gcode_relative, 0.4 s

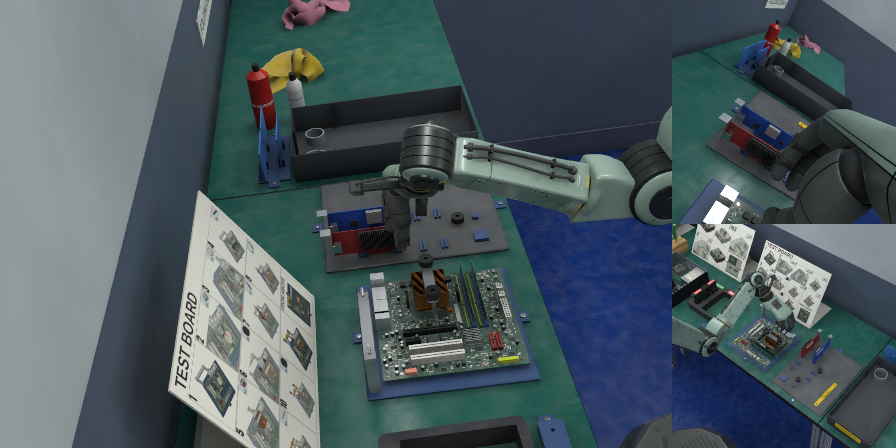R 663 17 145, 9 1 -100, 21 -98 1, 29, tips 20 32 148, 31 80 150, 8 80 150, -13 48 80. Base. Camera 490 1070 991, 20 -77 -61, -98 -16 -12

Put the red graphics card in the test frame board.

G91 G1 X58.8 Y-70.7 Z-3.8 A0.3 B-6.1 C0.0 S29.6
